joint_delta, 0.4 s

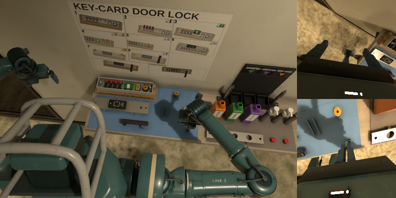R joints 94 87 -99 129 -97 82 -137, 337 -353 80, 9 -1 -100, 0 -100 1, 7. L joints 109 68 -102 112 -86 90 -122, 426 324 161, 9 2 -100, 25 -97 0, 110. Torso joints 369. Base. Camera -27 -214 1034, 44 5 -90, 12 -99 0

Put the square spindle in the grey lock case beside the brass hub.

R563277483405556517621493 L502500501499502502499500 T498 B500500500
